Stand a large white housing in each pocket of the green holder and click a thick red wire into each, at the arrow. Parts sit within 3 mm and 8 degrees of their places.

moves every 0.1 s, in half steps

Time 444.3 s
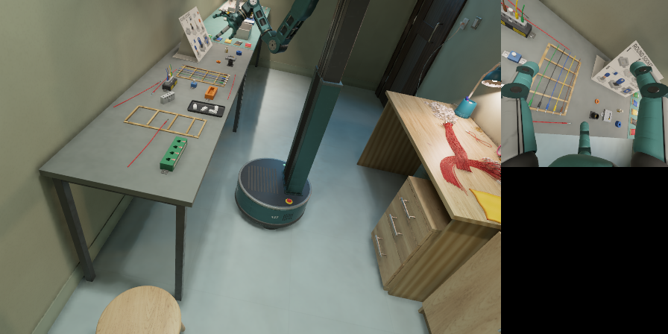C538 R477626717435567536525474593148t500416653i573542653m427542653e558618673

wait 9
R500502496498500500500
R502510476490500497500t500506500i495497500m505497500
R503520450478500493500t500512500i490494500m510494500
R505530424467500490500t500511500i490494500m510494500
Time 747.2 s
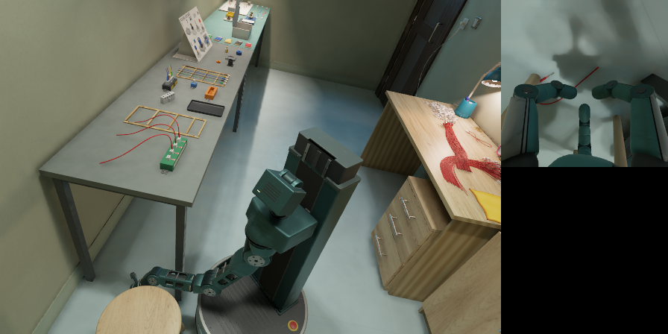C538 R429876430500600500599500517026t500478637i518511637m482511637e510802422

R500528498e502540498
R500522500e502534498
R500514500e500520500
Re498506500
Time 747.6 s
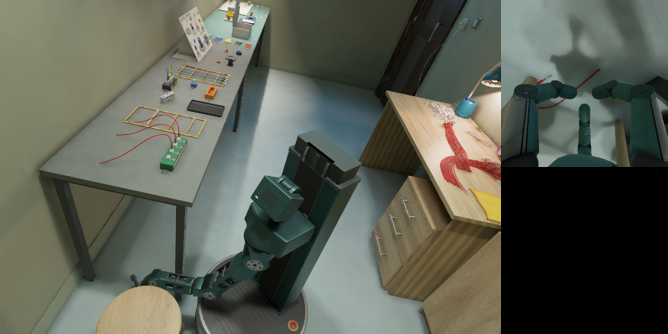C538 R429880430500600499599500517026t500478637i518511637m482511637e510809422

R500502500
hold
hold
R504512500500506500500
R510522499502510500500
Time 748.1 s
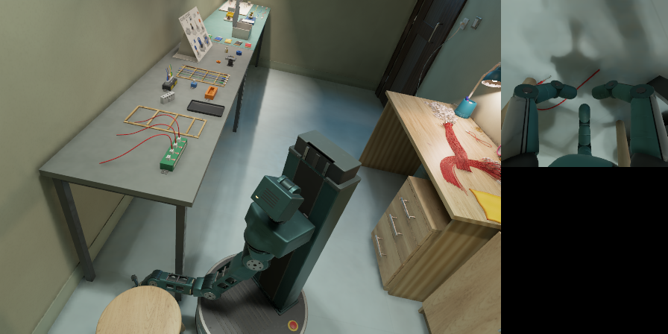C538 R430882430500600500599500514026t500478637i518511637m482511637e510809422

R518534499502514498500
R520542499500516500500
R518544497500516500500
R514540499500512500500
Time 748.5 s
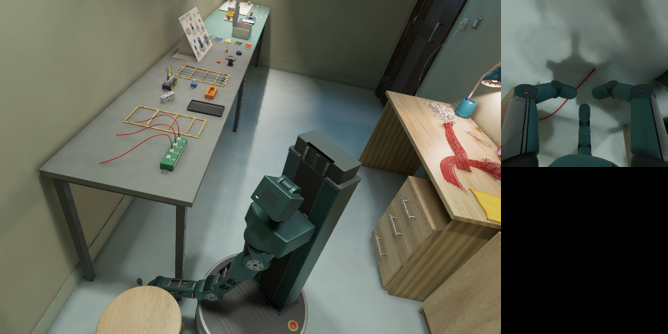C538 R434891430500600500600500503026t500478637i518511637m482511637e512810421

R506534500500506500500
R504532500500504500500
R502530498
R500526500
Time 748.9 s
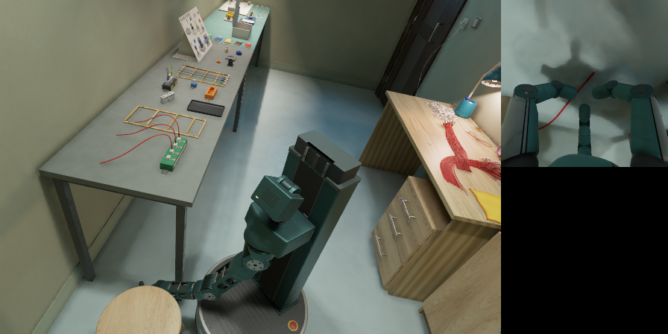C538 R435897430501600500600499500026t500478637i518511637m482511637e510809421

R498514500
hold
R500500500
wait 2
R500506500
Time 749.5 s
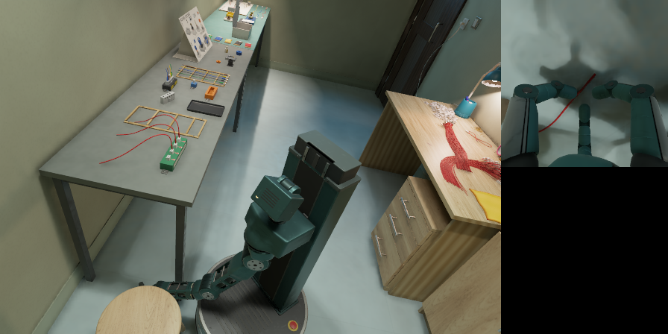C538 R434899430500600500600500500026t500478637i518511637m482511637e508808421

R500510500
R500510500
R500510500
R500512500
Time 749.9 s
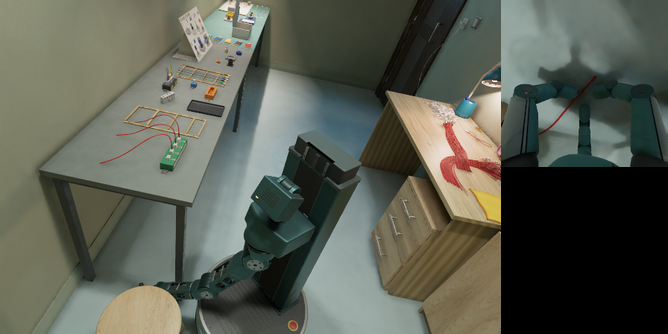C538 R434901430500600500600500500026t500478637i518511637m482511637e506807422

R500512500
R500510500
R500506500
R500506500
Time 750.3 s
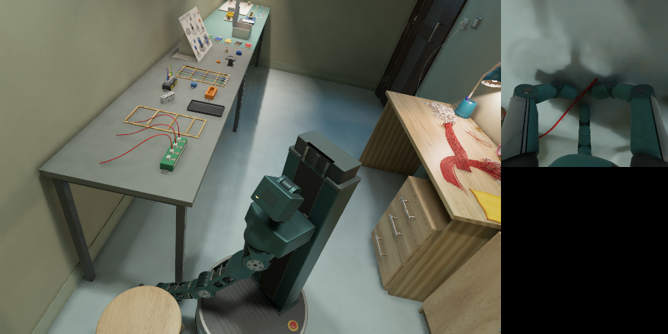C538 R434903430500600500600500500026t500478637i518511637m482511637e504806422

R500506500
R500506500
R500500500 B500500500
hold
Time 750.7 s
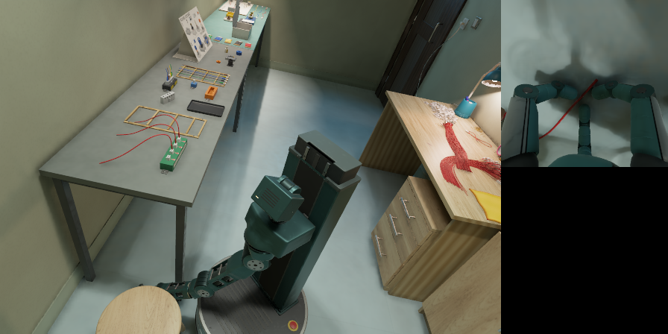C538 R434903430500600500600500500026t500479636i518511636m482511636e503805422

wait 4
R502502500
Rt500502500i498499500m502499500
R502504500t500505500i496498500m504498500
hold
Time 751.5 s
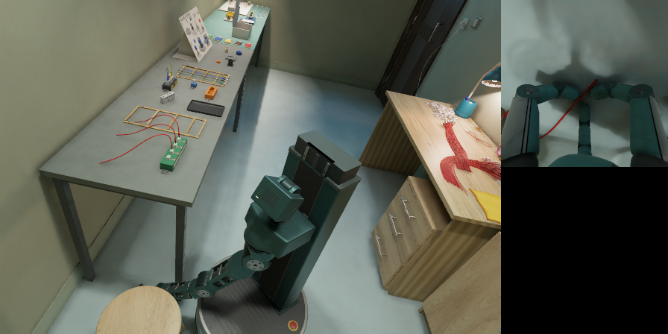C538 R434903430500600500600500500021t500482636i517510636m483510636e503805422

Rt500504500i496498500m504498500
Rt500504500i496498500m504498500
Ri496498500m504498500
Rt500504500i496498500m504498500
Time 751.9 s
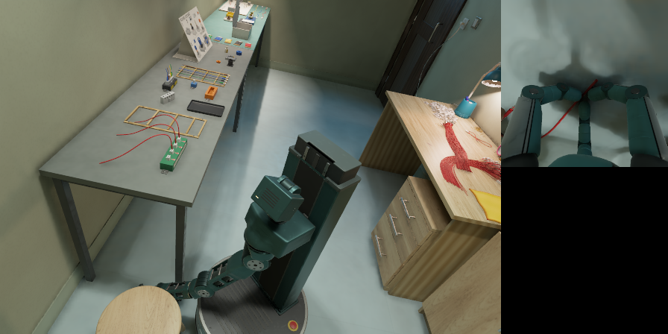C538 R434903430500600500600500500012t500486636i513507636m487507636e503805422

Rt500504500i496498500m504498500
Rt500504500i496498500m504498500
Rt500504500i496498500m504498500
Rt500504500i496498500m504498500
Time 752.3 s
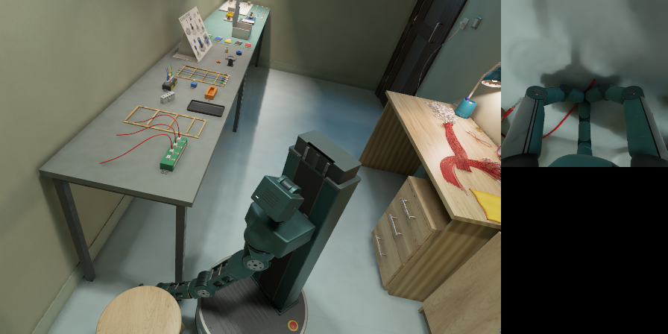C538 R434903430500600500600500500004t500490636i510505636m491505636e503805422

Rt500504500i496498500m504498500
Rt500505500i495497500m504497500
Rt500500499i499500499m503499499
Rt500503498i496498497m504498497
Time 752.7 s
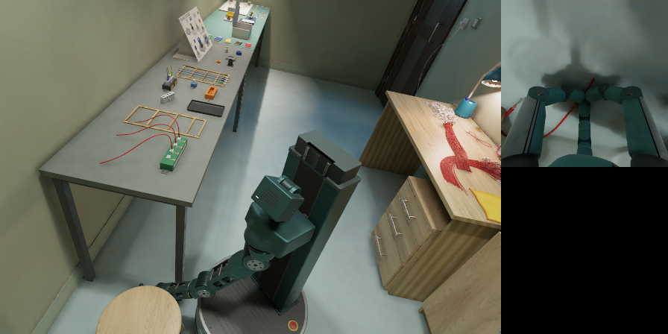C538 R434903430500600500600500500003t500491637i509505637m491505637e503805422

Rt500505496i493496495m507496495
Rt500507496i492495494m508495494
Ri492495495
Rt500506496
hold
R502504498
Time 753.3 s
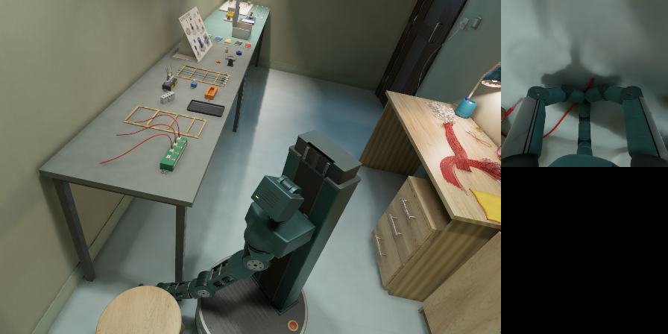C538 R434903430500600500600500500003t500491637i509505637m491505637e503805422

R502500498
R504494498
R502488500
R500482500
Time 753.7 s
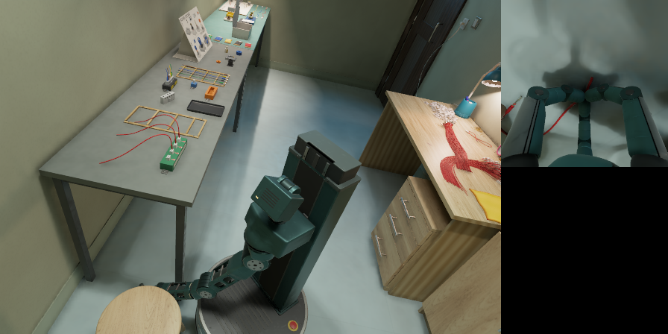C538 R434901430500600500600500500002t500491637i509505637m492505637e506806422

R498478500
R500476500
R498472500
R500474500
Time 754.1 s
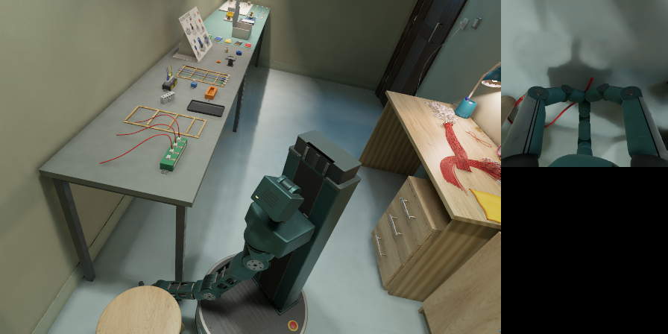C538 R434896430500600500600500500002t500491637i509505637m492505637e510809421

R500486500
R500496500
hold
hold
R498488500500496500500
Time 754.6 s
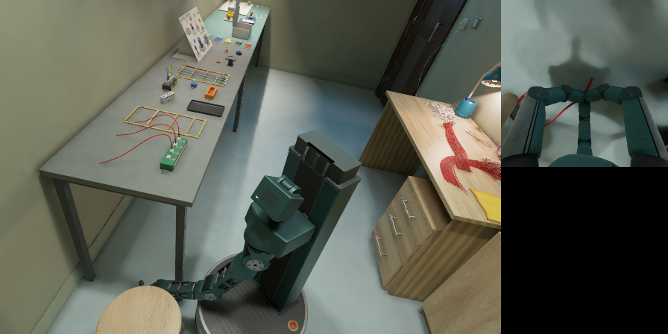C538 R434895430500600500600500500002t500491637i509505637m492505637e511809421

R494476500500492500500
R490464501500490500500
R488456501500490500500
R488452501500490500500
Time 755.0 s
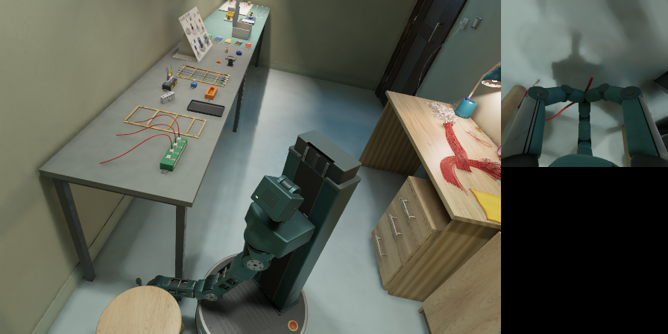C538 R433887430500600500600500507002t500491637i509505637m492505637e512810421

R488450501500488500500
R488448501500490500500
R490450501500492500500
R492458501500494500500
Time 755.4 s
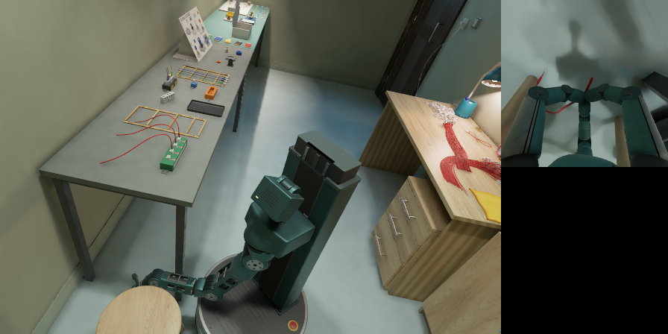C538 R430876430500600500599500514002t500491637i509505637m492505637e512810421

R494470502500494500500
R498484500
R500496500
hold
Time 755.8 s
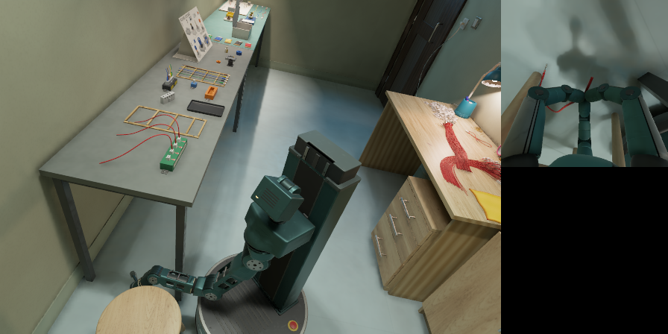C538 R429872430500600500599500517002t500491637i509505637m492505637e512809422

hold
hold
hold
hold
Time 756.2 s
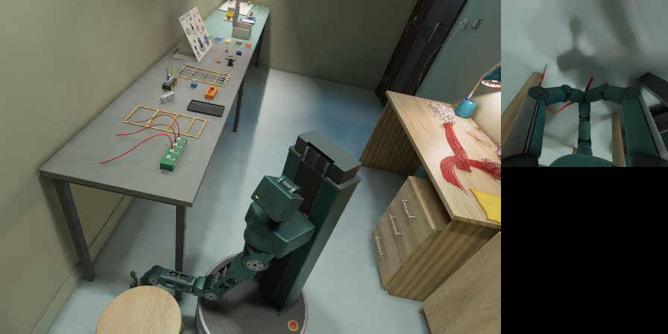C538 R429872430500600500599500517002t500491637i509505637m492505637e512809422

hold
hold
hold
hold
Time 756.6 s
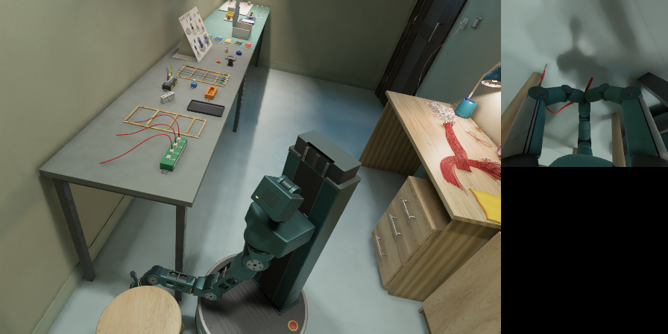C538 R429872430500600500599500517002t500491637i509505637m492505637e512809422

hold
R500496500
R500490500e500490500
R500482500e500480500
